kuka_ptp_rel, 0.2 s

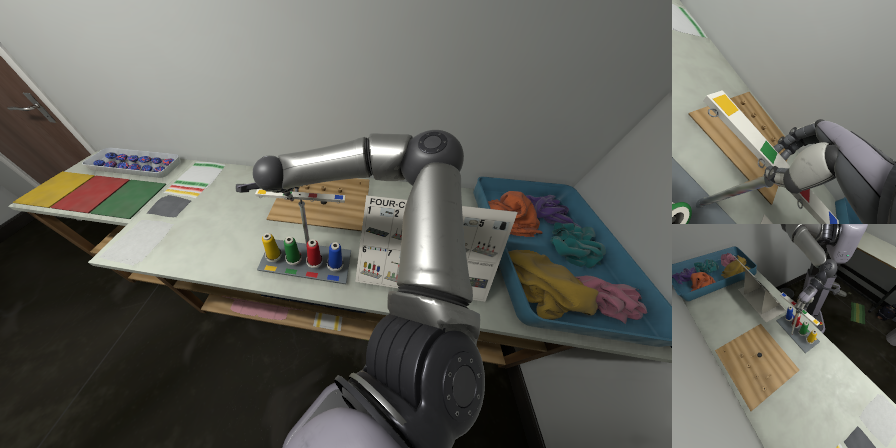R joints 131 56 43 105 62 79 -79, 542 -321 284, 9 -13 -99, 60 -78 15, 17, tips 13 25 104, 20 54 105, 5 55 105, -9 36 47. Torso joints 824. Base. Head -45 49. Camera 106 -58 714, 46 -47 -75, -71 -70 0

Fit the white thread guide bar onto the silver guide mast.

PTP_REL {A1 -0.35, A2 0.07, A3 -0.27, A4 0.18, A5 -0.41, A6 -0.31, A7 0.48}
GRIP(2.4)
